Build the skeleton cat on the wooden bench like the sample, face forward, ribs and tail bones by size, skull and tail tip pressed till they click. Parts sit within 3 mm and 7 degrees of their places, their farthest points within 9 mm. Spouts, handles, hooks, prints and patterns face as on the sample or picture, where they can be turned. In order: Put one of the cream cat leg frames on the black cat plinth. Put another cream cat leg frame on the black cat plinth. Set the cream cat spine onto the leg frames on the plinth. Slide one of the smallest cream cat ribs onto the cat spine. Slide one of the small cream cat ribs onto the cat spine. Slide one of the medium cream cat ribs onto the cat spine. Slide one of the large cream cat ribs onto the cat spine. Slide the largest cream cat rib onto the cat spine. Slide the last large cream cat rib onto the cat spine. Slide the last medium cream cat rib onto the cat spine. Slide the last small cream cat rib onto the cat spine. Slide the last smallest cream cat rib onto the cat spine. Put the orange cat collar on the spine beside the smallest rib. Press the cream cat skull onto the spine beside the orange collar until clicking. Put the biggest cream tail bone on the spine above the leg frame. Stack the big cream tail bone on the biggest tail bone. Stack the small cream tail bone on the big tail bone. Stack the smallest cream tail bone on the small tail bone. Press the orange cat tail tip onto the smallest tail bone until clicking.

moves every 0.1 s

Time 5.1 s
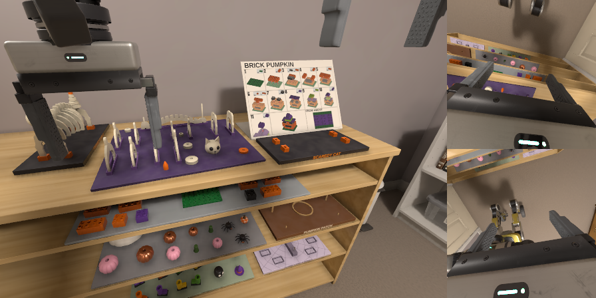C528 R541502309500600500596500527110e591481271 L461533308500600500404500473110e411490258 E484528

hold
R500499500 L500499500
R500495500e500495500 L500495500e500495500
R500490500e500489500 L500489500e500489500
R500485500e500484500 L500484500e500484500
R500481500e500481500 L500481500e500481500
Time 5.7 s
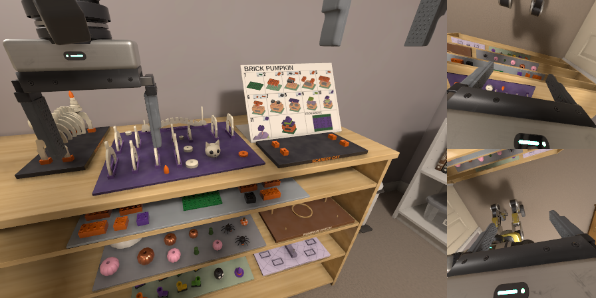C528 R541501309500600500596500527110e591481270 L461533309500600500404500473110e411490258 E484528

R500476500e499479500 L500477500e501479500
R500474500e498478500 L500475500e501478500
R500476500e498478500 L500476500e501478500
R500479500e500479500 L500479500e500479500
R500480500e501480500 L500480500e500480500
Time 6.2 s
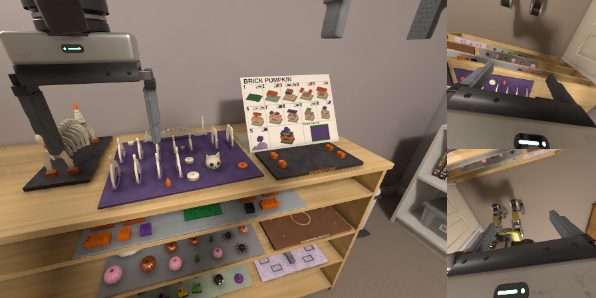C528 R541500309500600500596500527110e591480271 L461531309500600500404500473110e411490258 E484528

R500480500e500480500 L500480500e500480500
R500481500e501481500 L500481500e500480500
R500481500e500480500 L500481500e500480500
R500481500e500480500 L500481500e500480500
R500480500e500480500 L500480500e500480500
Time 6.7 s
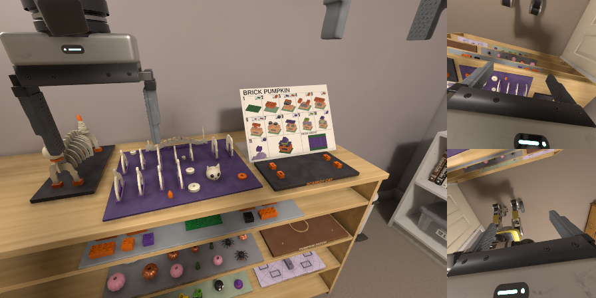C528 R541500309500600500596500527110e591480271 L461532309500600500404500473110e411490258 E484528

R500481500e501480500 L500481500e500480500
R500480500e500480500 L501480500e500480500
R500480500e500480500 L500480500e500480500
R500480500e500480500 L500480500e500480500
R500481500e500480500 L500480500e500480500
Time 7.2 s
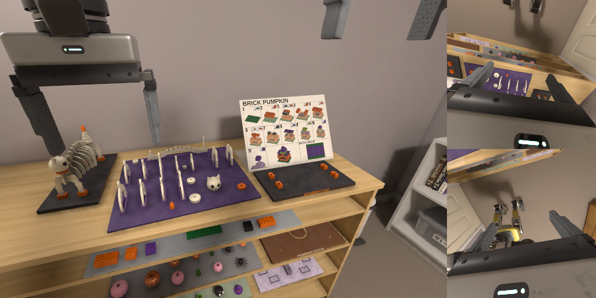C528 R541500309500600500596500527110e591480271 L461532309500600500404500473110e411490258 E484528

R500480500e500480500 L500480500e500481500
R500480500e500480500 L500480500e500481500
R500481500e500481500 L500481500e499481500
R500481500e500481500 L500481500e500481500
R500481500e500481500 L500482500e500481500
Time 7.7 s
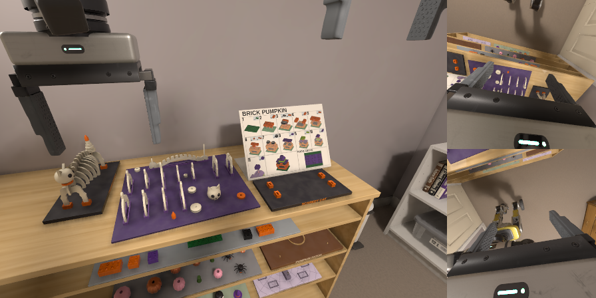C528 R541500309500600500596500527110e591480270 L461531309500600500404500473110e411490258 E484528

R500484500e502482500 L500484500e499481500
R500489500e503484500 L500489500e498483501
R500494500e502490500 L500494500e498490500
hold
hold
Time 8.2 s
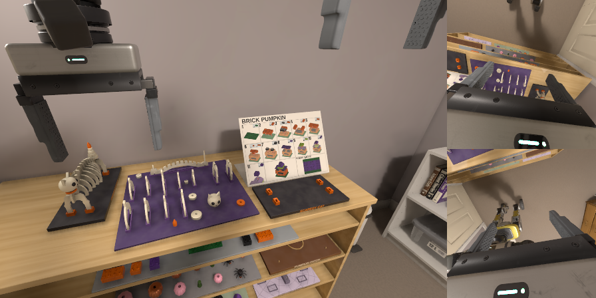C528 R541502309500600500596500527110e592481271 L461534308500600500404500473110e411491259 E484528

hold
R500499500 B500500496
B500500488
B500500478
R501500500 B500500469
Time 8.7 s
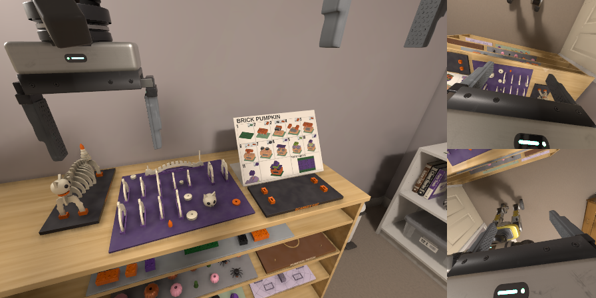C528 R541502309500600500596500527110e592481270 L461533308500600500404500473110e411490258 E484528

B500500460
L501500500 B500500452
R501500500 B500500445
B500500439
B500500433
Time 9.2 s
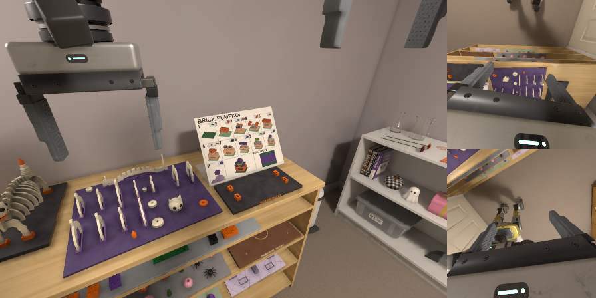C528 R541502309500600500596500527110e592481270 L462534309500600500404500473110e411490259 E484528

B500500428
R501499499 L501499500 B500500424
B500500422
B500500421
L500500500 B500500421
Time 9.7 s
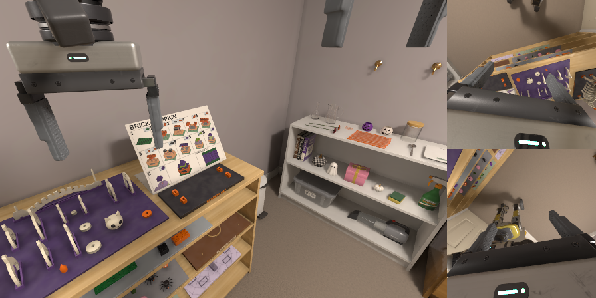C528 R542502309500600500596500527110e592481270 L462533309500600500404500473110e411490259 E484528

B500500422
B500500424
B500500427
B500500431
R499500500 B500500437
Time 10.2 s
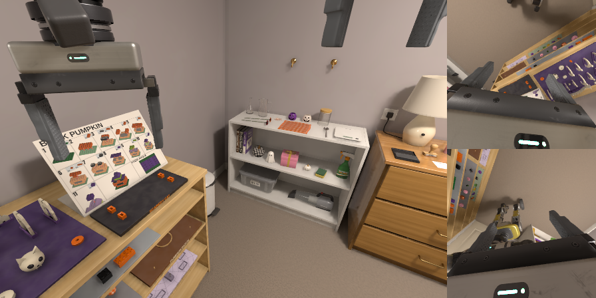C528 R542502309500600500596500527110e592481270 L462533309500600500404500473110e411490259 E484528

L499500500 B500500443
B500500450
B500500458
B500500466
B500500475
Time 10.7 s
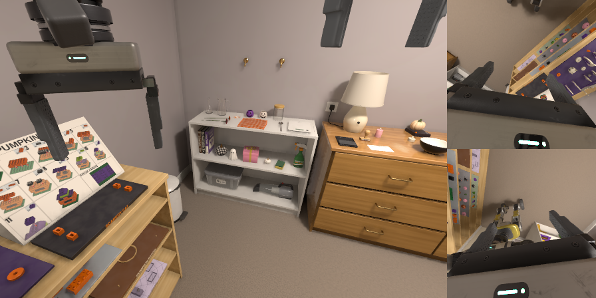C528 R541502309500600500596500527110e592481270 L462533309500600500404500473110e411490259 E484528

R499500500 L499500499 B500500484
R499500501
B505500502
R499500500 B513500509
B524500516
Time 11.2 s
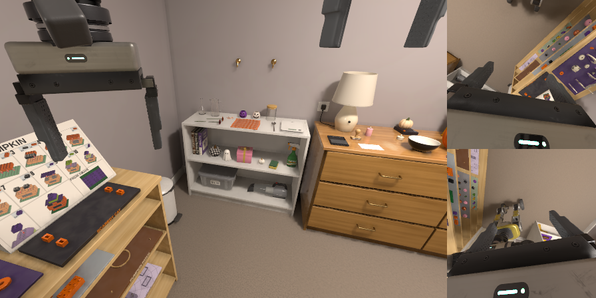C528 R541502309500600500596500527110e591481271 L461533308500600500404500473110e411491259 E484528

B534501523
L498501502 B543501529
B550502534
R499500501 B556502538
B561502541
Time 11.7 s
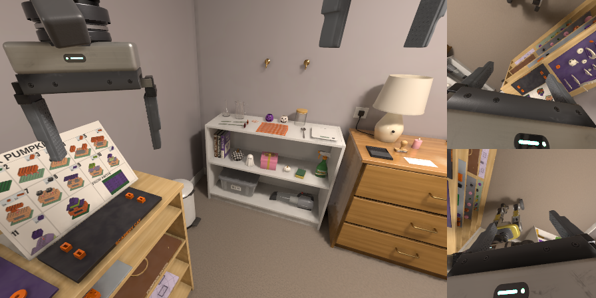C528 R541502309500600500596500527110e591481271 L461533308500600500404500473110e411491259 E484528

B565502543
B566503545
R499500501 B566503545
B564503544
B561502541
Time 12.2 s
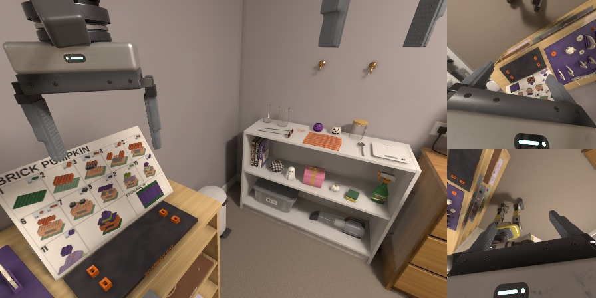C528 R541502310500600500596500527110e591481271 L461533308500600500404500473110e411490258 E484528

B556502538
B549502534
B542502529
B534501523
B524500516
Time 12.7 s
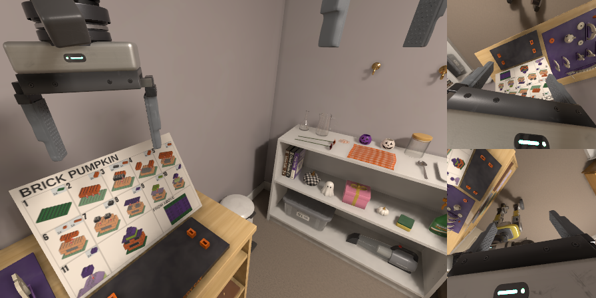C528 R541502310500600500596500527110e592481270 L461534308500600500404500473110e411490258 E484528

R502500498 L502499499 B514500510
hold
hold
hold
hold
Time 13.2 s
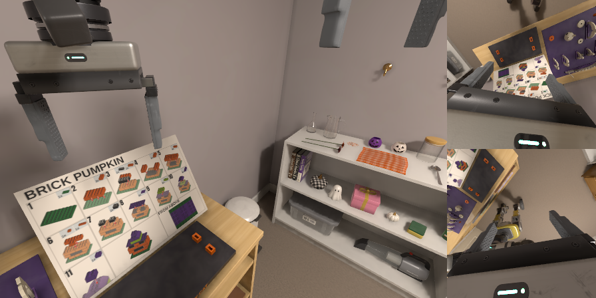C528 R541502309500600500596500527110e591481271 L461533308500600500404500473110e411491259 E484528

hold
hold
hold
hold
E512510
E539530
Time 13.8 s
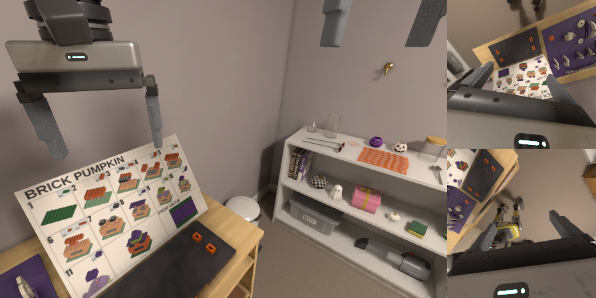C529 R542501309500600500596500526110e592481270 L462533309500600500404500474110e411490259 E485528

E571555
E596574
E602580
E589570
E558546
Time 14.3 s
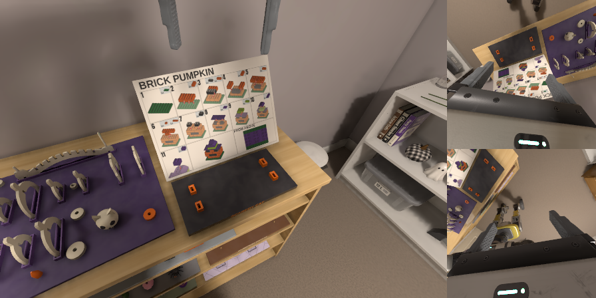C549 R574493285500600500598500481110e602473228 L502525320500600500402500519110e435482298 E511548

hold
hold
hold
hold
hold
hold
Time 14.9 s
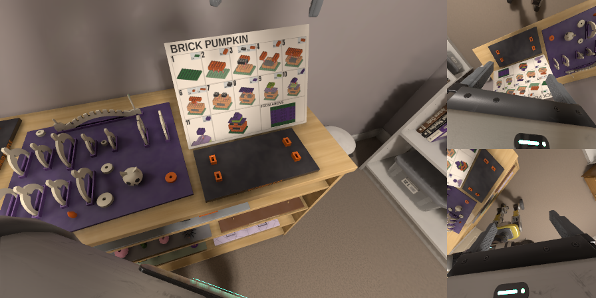C554 R580492278500600500596500471110e601471218 L512523320500600500404500529110e442480305 E517553

L495505503500499500460
L488511508500498500460
L479518513500496500460
L472524517500494500460
L467529520500492500467
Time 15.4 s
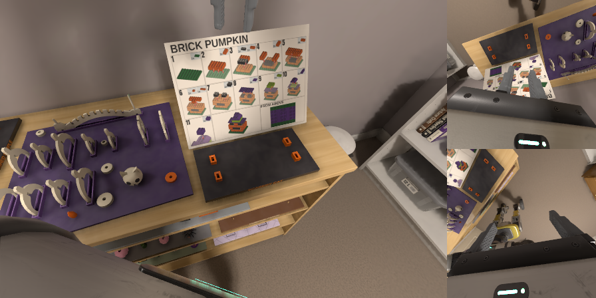C554 R580492278500600500596500471110e601471218 L501533326500600500402500521020e434485307 E517553

L465531522500491500500e469515502
L464532522500491500500e470515500
L464531522500491500500e471517499
L464531522500490500500
L464531522500490500500
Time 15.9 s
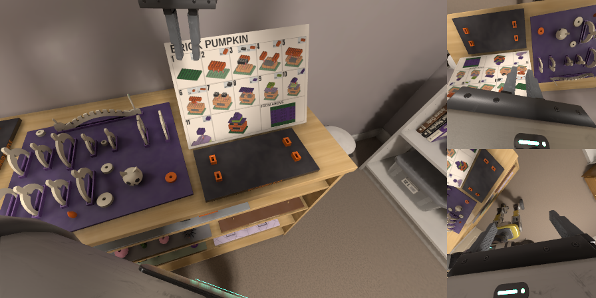C554 R580492278500600500596500471110e601471218 L481550339500600500400500503020e418494308 E517553

L464531523500490500500
L464532522500490501500
L465533521500490500500e482516496
L467534521501490500500
L469537520501491500500
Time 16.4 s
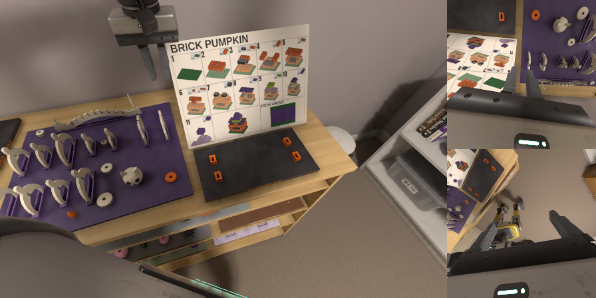C554 R580492278500600500596500471110e601471218 L462569351500600500401500484020e407505306 E517553

L471540518500491500500
L475543515500491500500
L480545513501492500500
L486544509501493501500
L492540505500494500500
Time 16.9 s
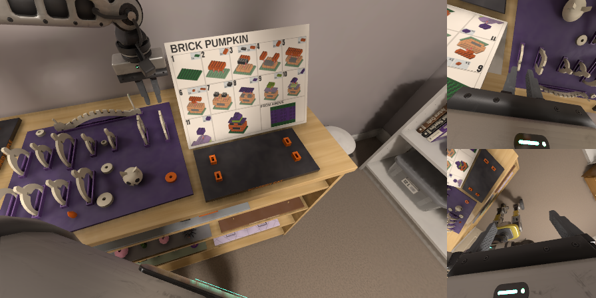C554 R580492278500600500596500471110e601471218 L451593357500600500405500469020e404515307 E517553

L497530502500497500500
L499519500
L500510500
L500505500
hold
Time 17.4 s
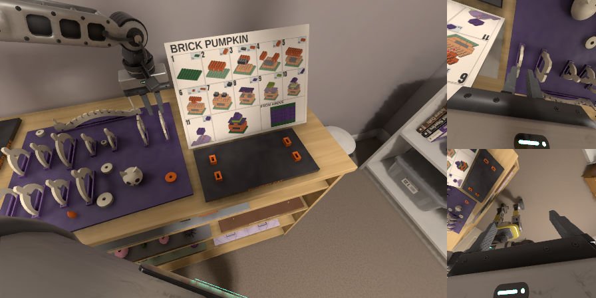C554 R580492278500600500596500471110e601471218 L450601358500600500405500468020e405519309 E517553

hold
hold
L503504501
L504509502
L504513502
L502515501
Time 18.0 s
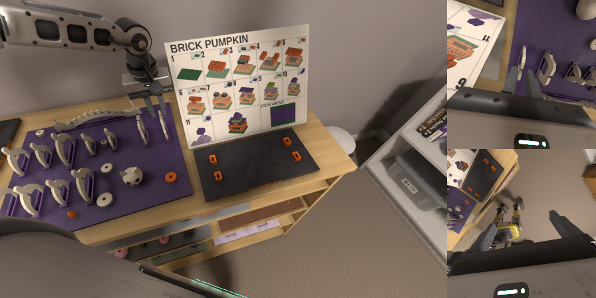C554 R580492278500600500596500471110e601471218 L452604358500600500405500468020e406521310 E517553

L500515500
L500512500
L500507500
hold
hold
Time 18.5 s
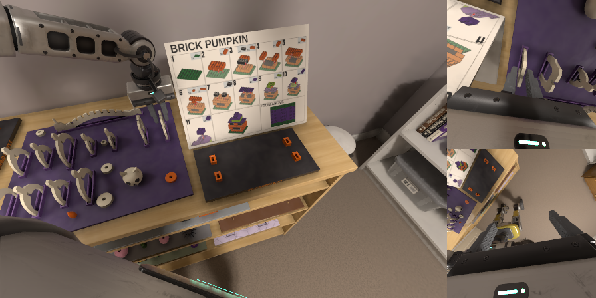C554 R580492278500600500596500471110e601471218 L452609358500600500405500468020e407523311 E517553

L500500500500500500480
hold
hold
hold
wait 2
L500492500
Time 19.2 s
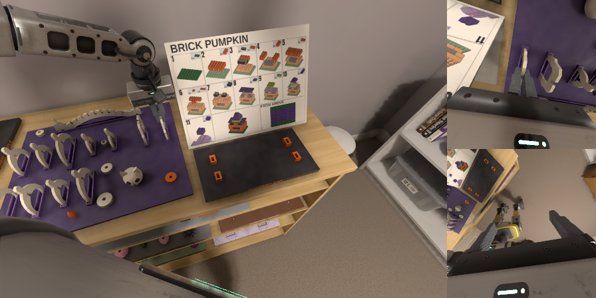C554 R580492278500600500596500471110e601471218 L452609358500600500405500468005e408523311 E517553

L500482500
L501469499
L502460498
L504453497
L508451495
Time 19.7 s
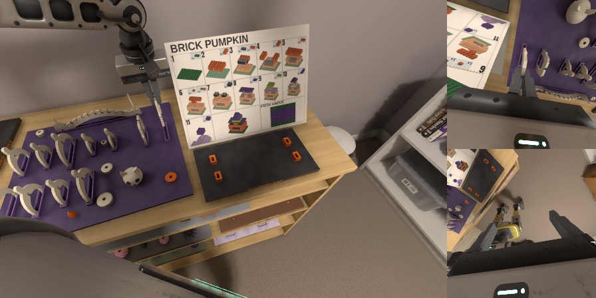C554 R580492278500600500596500471110e601471218 L453589357500600500405500468005e404517308 E517553

L515454489
L524461483
L534478478500501500500e511486504
L542495475e518489509
L546504478e525492513
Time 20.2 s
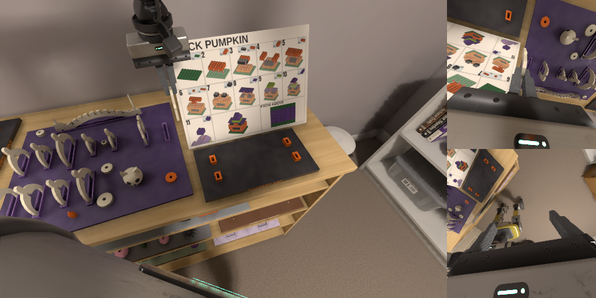C554 R580492278500600500596500471110e601471218 L470576347500600500405500469005e408509309 E517553

L549506484e533494516
L551507489e538496517
L552507492500501499500e541498516
L552507495
L552506497500501500500
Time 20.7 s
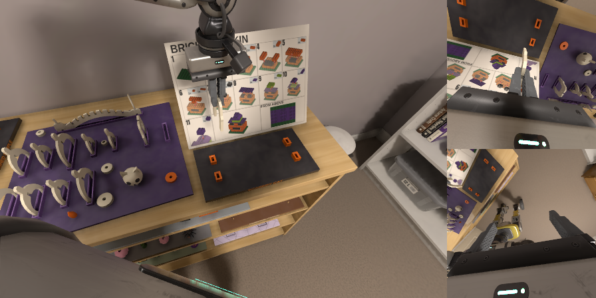C554 R580492278500600500596500471110e601471218 L499579342500600500405500470005e430507318 E517553

L552506498
L552506498
L551506498
L551505498500501499500
L552506498e550509494
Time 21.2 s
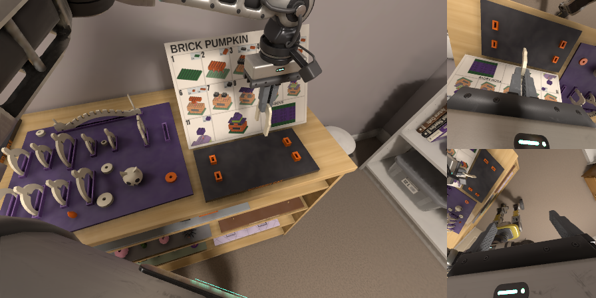C554 R580492278500600500596500471110e601471218 L528583340500600499404499471005e458512320 E517553

L551508497
L549514498
L545522498
L532530499
L519533500501501500500
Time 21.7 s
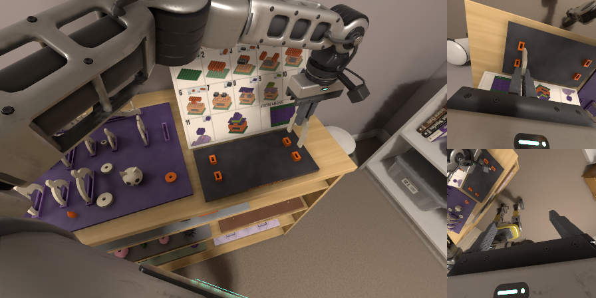C554 R580492278500600500596500471110e601471218 L550594339500600499404500471005e484523313 E517553

L508528501
L501519501
L499511501
L500505500
L500502500
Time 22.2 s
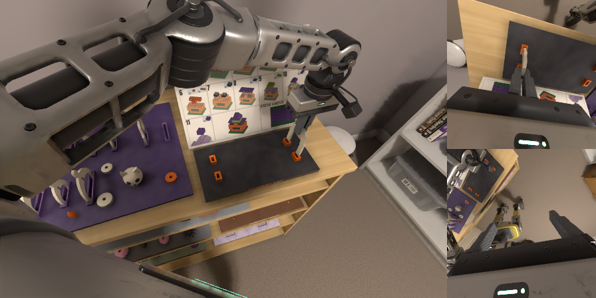C554 R580492278500600500596500471110e601471218 L552602339500600500404500471005e488530311 E517553

hold
hold
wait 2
L499504501500500499500
L499507501
L499509501
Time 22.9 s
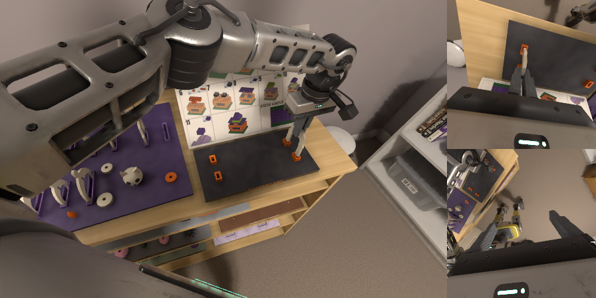C554 R580492278500600500596500471110e601471218 L551604340501600500404501471005e487530311 E517553

L500509501
L500509500
L499512500
L499515501
L499511501
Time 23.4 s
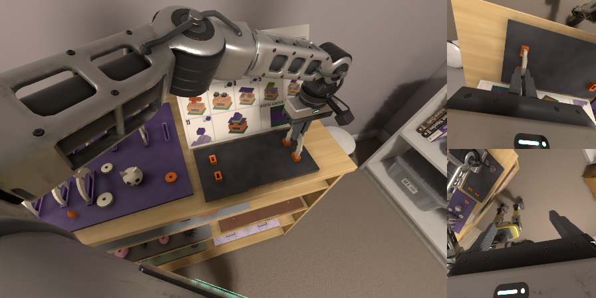C554 R580492278500600500596500471110e601471218 L551608340501600500404501472005e488533311 E517553

L499505500
L499502501
L499501501
hold
hold
L499501501500500500510
